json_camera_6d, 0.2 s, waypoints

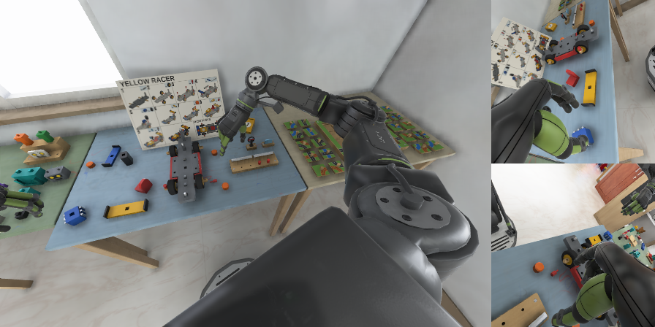R -46 -62 585, -10 60 79, -70 52 -49, 58, tips 15 -3 125, 15 96 126, 6 43 74, -10 40 66, -21 39 60. L -556 138 406, -1 62 78, -73 53 -43, 45, tips 15 -17 124, 23 -77 126, 6 -77 125, -10 -40 66, -21 -39 59. Base. Camera 583, 0 -62 -78
{"right": {"position": [-0.046, -0.062, 0.585], "rotation": [0.709, 0.602, -0.366, -0.697, 0.523, -0.490], "gripper": 0.058, "thumb": [0.015, -0.003, 0.125], "index": [0.015, 0.096, 0.126], "middle": [0.006, 0.043, 0.074], "ring": [-0.010, 0.040, 0.066], "little": [-0.021, 0.039, 0.060]}, "left": {"position": [-0.556, 0.138, 0.406], "rotation": [0.685, 0.577, -0.444, -0.728, 0.531, -0.434], "gripper": 0.045, "thumb": [0.015, -0.017, 0.124], "index": [0.023, -0.077, 0.126], "middle": [0.006, -0.077, 0.125], "ring": [-0.010, -0.040, 0.066], "little": [-0.021, -0.039, 0.059]}, "base": [0.000, 0.000, 0.000]}

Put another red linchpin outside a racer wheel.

{"right": {"position": [-0.055, -0.050, 0.589], "rotation": [0.778, 0.565, -0.274, -0.608, 0.569, -0.554], "gripper": 0.055, "thumb": [0.015, 0.000, 0.125], "index": [0.015, 0.093, 0.126], "middle": [0.006, 0.043, 0.074], "ring": [-0.010, 0.040, 0.067], "little": [-0.021, 0.039, 0.059]}, "left": {"position": [-0.556, 0.138, 0.406], "rotation": [0.685, 0.576, -0.445, -0.728, 0.531, -0.433], "gripper": 0.045, "thumb": [0.015, -0.017, 0.125], "index": [0.023, -0.076, 0.126], "middle": [0.006, -0.076, 0.125], "ring": [-0.010, -0.040, 0.066], "little": [-0.021, -0.039, 0.060]}, "base": [0.000, 0.000, 0.000]}
